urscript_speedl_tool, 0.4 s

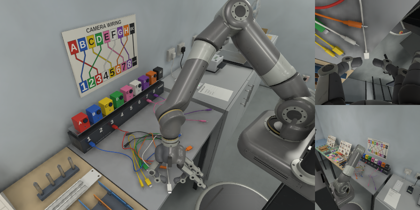R 54 673 399, 3 96 -28, 100 -5 -7, 26, tips 0 -25 158, 30 125 157, 0 24 160, -30 125 157. Base. Camera 1558, 0 60 80, 100 -1 0

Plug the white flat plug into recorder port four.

speedl(in_tool([0.010, -0.004, 0.042, -0.07, 0.01, -0.25]), a=5)
rq_move(211)
set_thumb([0.000, 0.000, 0.000])
set_index([0.000, 0.000, 0.000])
set_middle([0.000, 0.000, 0.000])
set_ring([0.000, 0.000, 0.000])
set_base([0.000, 0.000, 0.000])
